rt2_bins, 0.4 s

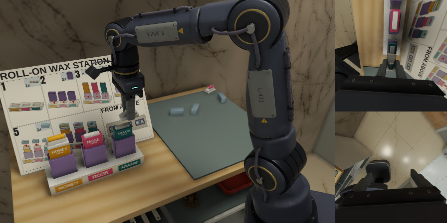R 434 -296 256, 0 0 -100, 0 -100 0, 110. L 118 597 173, 0 -1 -100, 71 70 0, 23. Base. Camera -472 318 595, 81 23 -54, 29 -96 3

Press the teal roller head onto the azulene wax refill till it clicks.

0 128 128 128 128 128 128 0 120 139 125 129 128 129 255 128 128 128
